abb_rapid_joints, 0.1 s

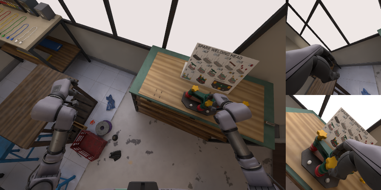R joints -16 45 119 22 -64 36, 422 -439 179, 0 0 -100, 98 -20 0, 32, tips 11 23 124, 23 72 126, 5 69 125, -11 40 59, -27 38 54. L joints -7 34 134 6 -71 34, 469 380 312, 34 7 -94, -92 -19 -34, 27, tips 15 -26 125, 22 -68 126, 5 -67 125, -11 -40 66, -27 -38 59. Torso joints 606. Base. Head 0 69. Camera 216 0 853, 36 0 -93, 0 -100 0
T_ROB_R: MoveAbsJ [-16.1,44.9,119.4,22.2,-64.4,36.1], vmax, fine, tool0;
T_ROB_R: g_MoveTo 32.1;
T_ROB_R: Set_thumb [10.6,23.3,123.9];
T_ROB_R: Set_index [22.7,72.3,125.6];
T_ROB_R: Set_middle [5.0,68.6,124.9];
T_ROB_R: Set_ring [-11.4,40.0,59.0];
T_ROB_R: Set_little [-27.2,37.6,54.1];
T_ROB_L: MoveAbsJ [-7.0,33.6,134.0,6.3,-71.5,34.2], vmax, fine, tool0;
T_ROB_L: g_MoveTo 26.8;
T_ROB_L: Set_thumb [14.7,-25.7,124.6];
T_ROB_L: Set_index [22.3,-67.7,125.7];
T_ROB_L: Set_middle [5.0,-67.3,125.1];
T_ROB_L: Set_ring [-11.3,-40.2,66.2];
T_ROB_L: Set_little [-27.1,-37.7,59.2];
Set_torso [606.2];
Set_base [0.0,0.0,0.0];
Set_head [0.1,68.6];

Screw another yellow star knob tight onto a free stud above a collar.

T_ROB_R: MoveAbsJ [-6.7,27.2,116.7,-1.4,-84.3,51.1], vmax, fine, tool0;
T_ROB_R: g_MoveTo 17.3;
T_ROB_R: Set_thumb [21.0,60.4,109.0];
T_ROB_R: Set_index [20.9,46.5,117.6];
T_ROB_R: Set_middle [5.0,51.6,117.7];
T_ROB_R: Set_ring [-11.4,40.5,57.4];
T_ROB_R: Set_little [-27.1,38.1,53.0];
T_ROB_L: MoveAbsJ [-6.9,33.0,134.0,6.1,-71.7,33.7], vmax, fine, tool0;
T_ROB_L: g_MoveTo 27.4;
T_ROB_L: Set_thumb [14.8,-25.7,124.7];
T_ROB_L: Set_index [22.0,-67.7,125.7];
T_ROB_L: Set_middle [5.0,-67.4,125.1];
T_ROB_L: Set_ring [-11.4,-40.2,66.3];
T_ROB_L: Set_little [-27.3,-37.6,59.3];
